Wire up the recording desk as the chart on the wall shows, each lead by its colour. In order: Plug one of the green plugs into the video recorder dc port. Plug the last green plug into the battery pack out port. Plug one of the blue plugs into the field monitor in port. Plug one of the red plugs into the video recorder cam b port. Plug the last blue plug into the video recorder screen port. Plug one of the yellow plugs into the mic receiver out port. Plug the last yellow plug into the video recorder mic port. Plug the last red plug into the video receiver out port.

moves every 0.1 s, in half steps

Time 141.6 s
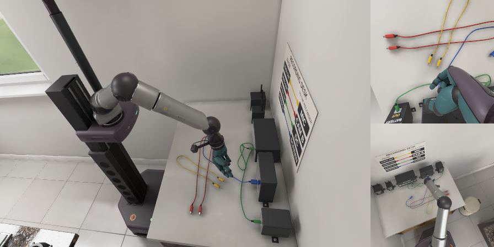C543 R513696373546557432470582548013t515527624i515566625m507544575r490540566l478539559e432589402

B500539500
B500526500
B500512500
hold
hold
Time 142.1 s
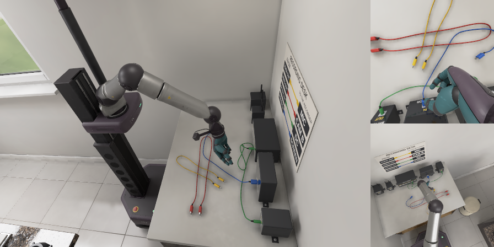C543 R515696385546557432470582548013t515527624i515566625m507544575r490540566l478539559e434589414

hold
hold
hold
hold
hold
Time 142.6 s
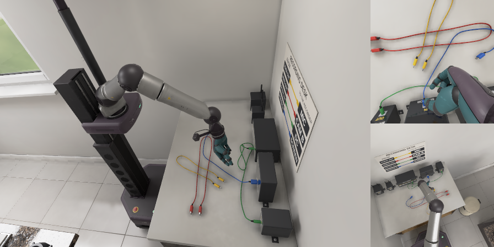C543 R515696385546557432470582549013t515527624i515566625m507544575r490540566l478539559e434589414

R491484496504506495500
R484470493510512489500
R474464488516520483500
R466470483522528479500
R461480479523532476500
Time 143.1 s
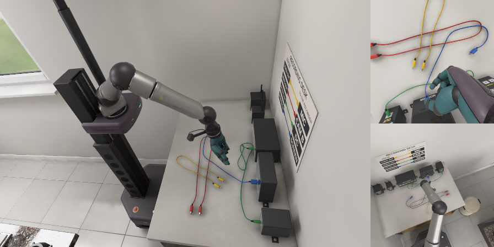C543 R511691383543559432483579558013t515527624i515566625m507544575r490540566l478539559e428585412

R460486480525536475500
R460492480524536474500
R460494480524538474500
R460498480522538475500
R461500479522540475500
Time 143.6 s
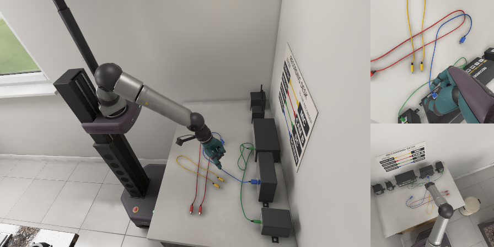C543 R503690378536564432513569571013t515527624i515566625m507544575r490540566l478539559e418581407

R462502481520540476500
R462504481520540476500
R462504481519542477500
R461506482518542475500
R462506481516542476500
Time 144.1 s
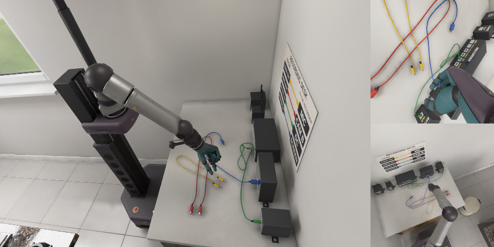C543 R496692374527568432544554571013t515527624i515566625m507544575r490540566l478539559e411579404

R463508482516542476500
R462510481514542477500
R463510482513544476500
R463510482510544475500
R463512482509544476500
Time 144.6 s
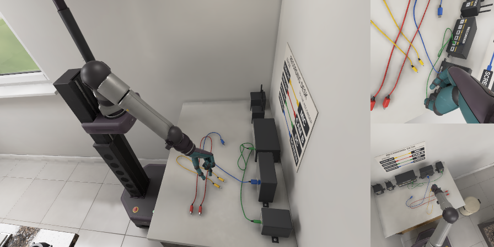C543 R489694370518571432572538558013t515527624i515566625m507544575r490540566l478539559e409576405

R462514484509544476500
R462514481507544477500
R462514481506544475500
R462516481504544476500
R461518482504546476500
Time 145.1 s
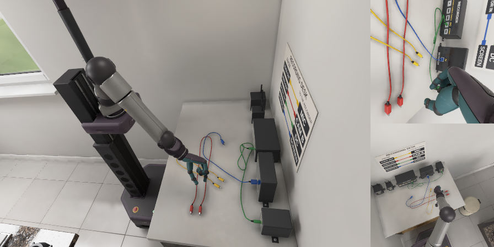C543 R481697366509572432591522535013t515527624i515566625m507544575r490540566l478539559e413575408

R461520482502546476500
R461524482500546477500
R462526481497544476500
R461532482495544477500e530532491
R462534481494544475500
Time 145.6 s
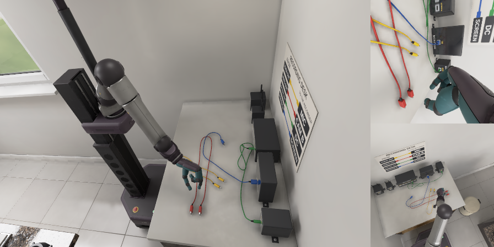C543 R474703362499572430600506505013t515527624i515566625m507544575r490540566l478539559e419578409

R463540482494542478500
R467542485492538479500
R475546490493528485500
R480544494494520490500
R488532496
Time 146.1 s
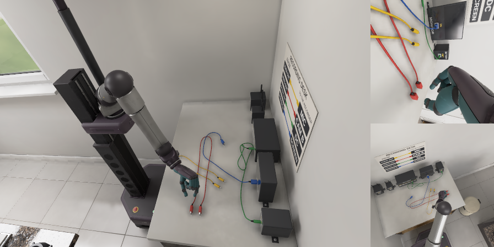C543 R468711359492570429598494483013t515527624i515566625m507544575r490540566l478539559e424588405

hold
hold
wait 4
R499498503
hold
R500498504
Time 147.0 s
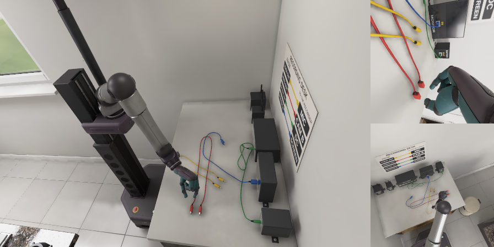C543 R468713359492569428598493482013t515527624i515566625m507544575r490540566l478539559e426591405

R499498503
hold
hold
R495510489
R495522477
R495530465
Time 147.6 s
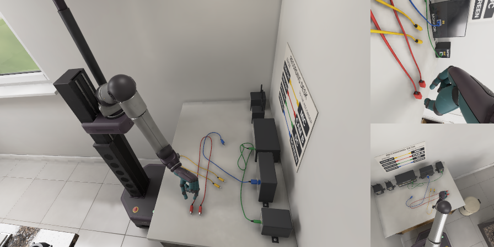C543 R468715357492569428598493482013t515527624i515566625m507544575r490540566l478539559e426592404

R496534463
R495536468
R494538478e494540471
R494534487e495534477
R497526495e497528483
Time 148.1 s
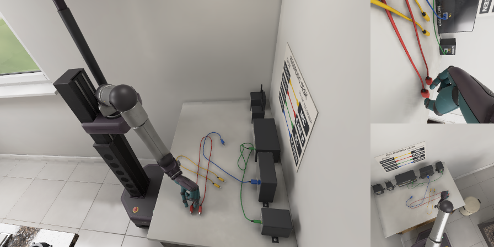C543 R467722352492569428598493482013t515527624i515566625m507544575r490540566l478539559e426599399

R499516498e502518492
R498510501e502512496
Re502506499
R498502501
hold
Rt500506500i500495500
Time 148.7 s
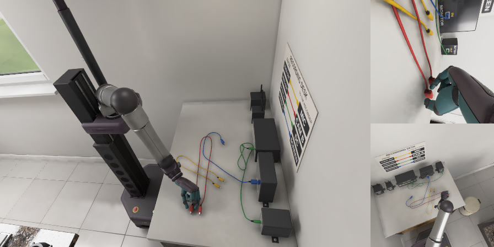C543 R467724352492569428598493482013t515527624i515566625m507544575r490540566l478539559e426602398

hold
Ri500495500
Rt500505500i501495500
Rt500504500i501495500
Rt500504500i501495500
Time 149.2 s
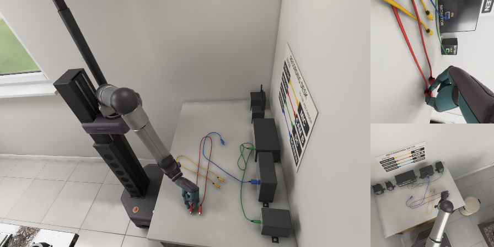C543 R467724352492569428598493482002t515535625i516560626m507544575r490540566l478539559e426602398

Rt500502499i500497499
Rt501506498i501494498m500500498r500501498l501500499
Rt501511496i501490496m500500497r500500497l501500497
Rt501512496i502489496m500500497r500500497
Ri502489496m500500497r500500497l501500498
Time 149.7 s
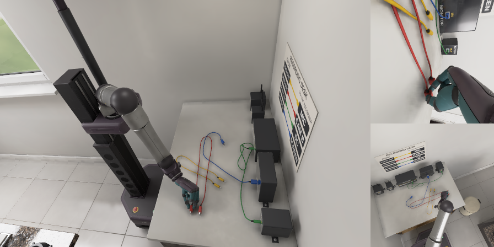C543 R467724352492569428598493482000t515536624i516558625m507544572r490540563l479539556e426602398

Rm500500497r500500497l501500498
Rm500500497r500500497l500500498
Rm500500497r500500497l500500498
hold
Rm500500497r500501497l500501498
hold
R499492503502498499500m500500497l500501498
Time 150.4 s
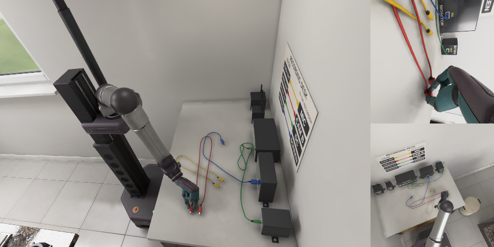C543 R467724352492569428598493482000t515536624i516558625m507544566r491541558l479540553e426602398

R500478504m500500497r499501499
R506460510504494502500
R514442519506486510500
R524434532509478515500m500501499r500501499l500501499
R533434543514470522500
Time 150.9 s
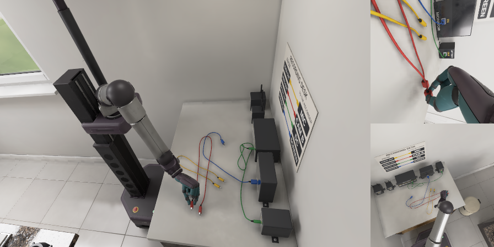C543 R470717354494571430599497488000t515536624i516558625m507544563r490542557l478541551e424593401

R539442551514464527500
R543450556513462529500
R544458557512460530500
R544462557510460531500
R544468557508460533500
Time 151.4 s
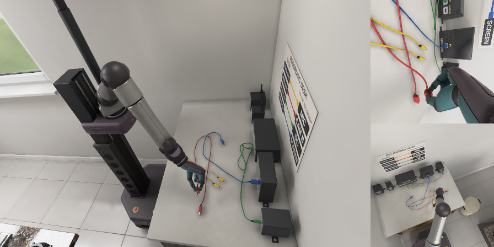C543 R478707365497576435597517514001t515536624i516558625m507545562r490542556l478542551e423581410

R546470556505460532500
R546476556502462534500
R547478558499462533500
R545482559497460533500
R545482559494460532500
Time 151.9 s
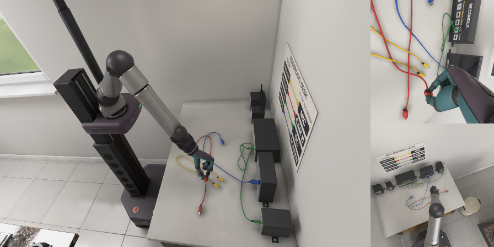C543 R488703376497575434584538540001t515536624i516558625m507545562r490542556l478542551e427577420

R545486559491460531500
R547488558488462531500
R547490558487462532500
R545492559486462530500
R545494559482460528500
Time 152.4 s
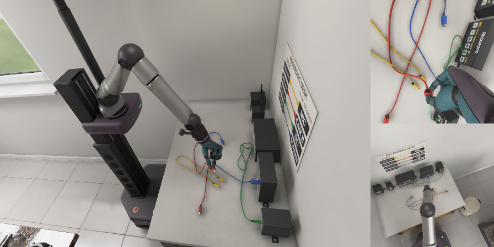C543 R497700388500570428560558556001t515536624i516558625m507545562r490542556l478542551e436577432

R545494559481460526500
R545496559477460524500
R545498559476462522500
R545502559473462521500
R545502559472462519500e542528587
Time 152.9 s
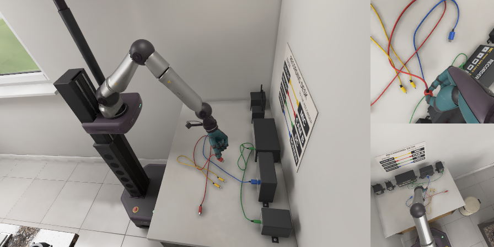C543 R507700399510558419533574558001t515536624i516558625m507545562r490542556l478542551e443580446

R544504557471460518500t502511497r500501500e538530589
R544506557469460514500
R545508554470460512500
R545510554469460510500
R545514554466460506500
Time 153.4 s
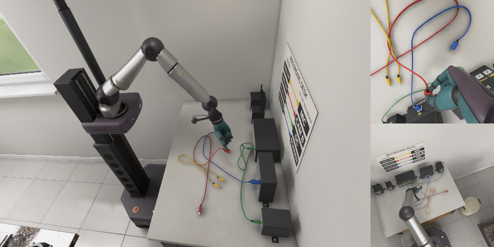C543 R517701410528543414511588547001t515536624i516558625m507545562r490543556l478542551e450586464

R545516554467460504500
R545520554466460502500
R547522553467462499500
R548530552467462497500
R550536551466460495500
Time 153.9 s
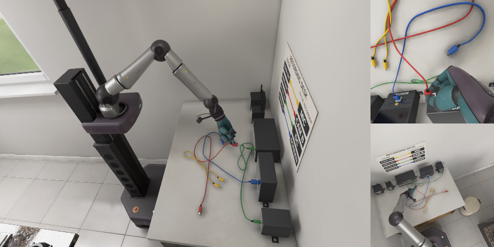C543 R527704421550523417499596527001t516536624i516558625m507545562r490543556l478542551e453599485

R550544547468462494500
R549554542471464492500
R546556533479470492500
R534556521485480495500
R523544511492488495500
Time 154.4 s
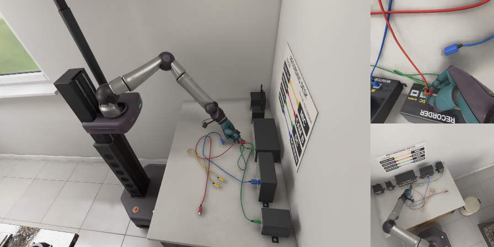C543 R538714430568507427500600509001t516536624i516558625m507545562r490543556l478542551e452623504

R510526505496494498500
hold
hold
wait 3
R498500497
R497500495
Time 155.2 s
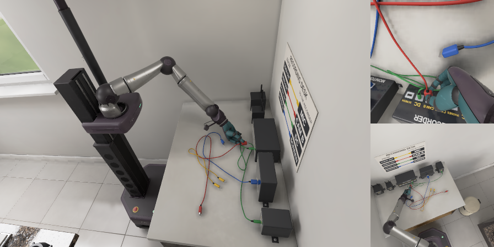C543 R539717431570505429501600507001t515536624i516558625m507545562r490543556l478542551e452628506

hold
R497498495
hold
hold
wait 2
R502498499
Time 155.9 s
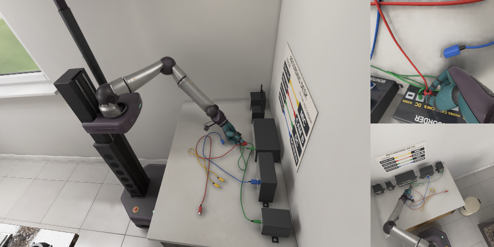C543 R539718430570505429501600507001t515536624i516558625m507545562r490543556l478542551e452628506

R506500499502498499500
R511500498
R512502497501496497500
R512500497
R512502497
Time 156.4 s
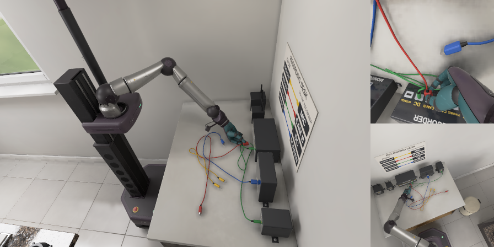C543 R542718430571504430501600508001t516536624i516558625m507545562r490543556l478542551e452629504

R512500497500496500500
R512500497502496499500
R513500499
R513500499
R511500498
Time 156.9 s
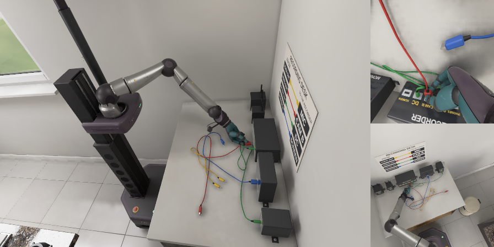C543 R545718430573504431502600508001t516536624i516558625m507545562r490543556l478542551e454630502

R507498496
R505498497
hold
hold
hold
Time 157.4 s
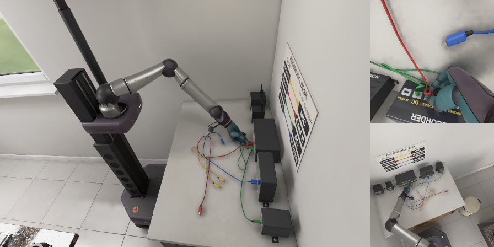C543 R546718430573504431502600508001t516536624i516558625m507545562r490543556l478542551e454630501

R498500497
R497500495
R496498493
R496498493
R498496492
R499498494500502500500
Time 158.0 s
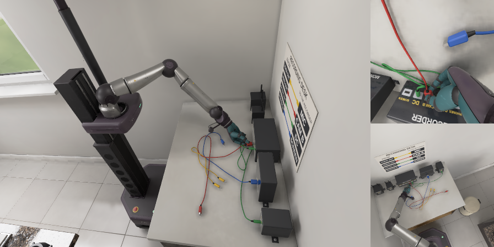C543 R546718429573504432502600508001t515536624i516558625m507545562r490543556l478542551e454630501

R498498497500506500500
R500498500500508500500
R501498502499510498500
R501498502499510498500
R502498503500510500500
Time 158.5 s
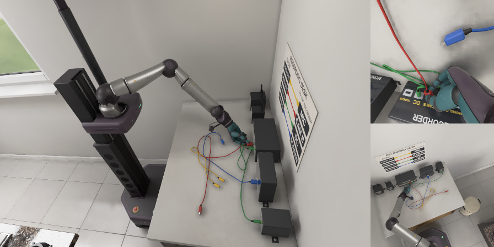C543 R546718429569504428502600508001t515536624i516558625m507545562r490543556l478542551e455629499

R502498503500512500500
R504496502500512500500
R504498502500512500500
R504498502500512500500
R504498502500512500500
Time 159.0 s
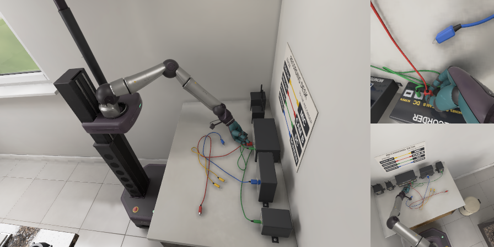C543 R546718430563504423503600508001t516536624i516558625m507545562r490543556l478542551e456629496

R505498501500512500500
R504498502
hold
hold
R501498497
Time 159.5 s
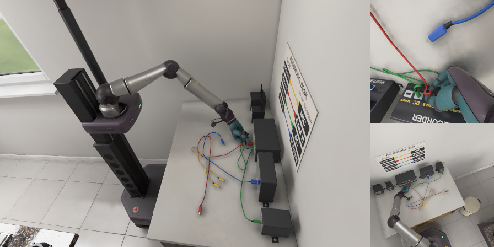C543 R547718430559504419503600507001t516536624i516558625m507545562r490543556l478542551e457629494

hold
hold
hold
Rt502519493i503482493m500500501l500500501
R502498496t503529487i505473487
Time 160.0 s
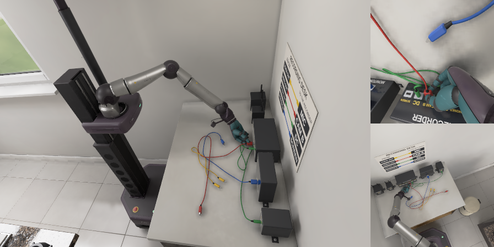C543 R547718430559504419503600507000t516536624i517557625m507545563r490543556l478542551e457629494

Rt503530486i505472486
R502498496i505471485
R504496495
R506496494m500500499l501500500
R507496493
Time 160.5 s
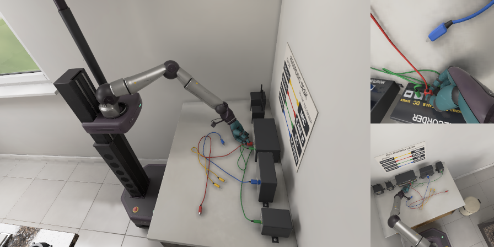C543 R547718430559504419503600507000t516537624i516557625m507545563r490543556l478542551e457629494

R510496494
R512494493
R516494492501500497500
R516494492
R519494493
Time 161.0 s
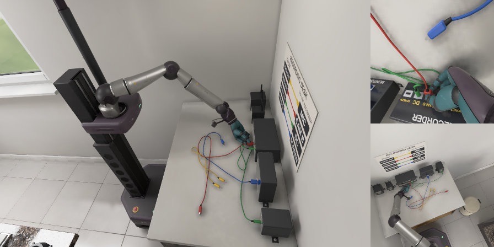C543 R548718430558504419503600508000t516537624i516558625m507545562r490543556l478542551e458630493

R521494492
R523494491
R520494490
hold
hold
